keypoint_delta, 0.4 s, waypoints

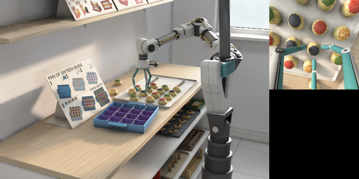R 52 777 2243, 0 100 0, -67 0 -74, 56, tips 0 -35 200, 29 17 200, -30 17 200. Base. Camera 821, 0 33 95, 100 0 0

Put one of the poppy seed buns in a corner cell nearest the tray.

R501515500495500496502500504t500502500i498499500m502499500 B500500500
